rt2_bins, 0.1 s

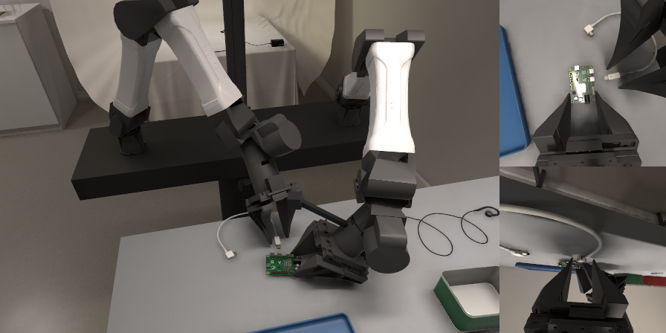R 391 2 814, 71 16 -68, -22 98 0, 35. L 461 20 814, -12 -49 -87, -97 23 0, 44. Camera 818 -128 1331, -78 14 -60, 20 98 -2

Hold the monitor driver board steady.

0 127 127 127 127 129 129 136 128 128 128 128 128 128 140
